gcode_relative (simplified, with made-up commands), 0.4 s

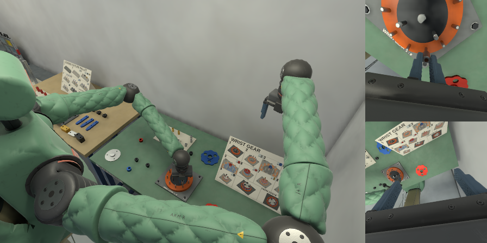R 781 -485 609, 0 0 -100, 0 -100 0, 110. L 562 -171 96, 0 0 -100, 73 -68 0, 15. Base. Camera 122 -678 1159, 50 55 -67, 73 -69 -3

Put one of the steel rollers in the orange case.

T1 G91 G1 X-0.5 Y-0.8 Z0.0
T2 G91 G1 X-2.8 Y-2.1 Z-6.7 A0.0 B0.0 C0.0 S0.0
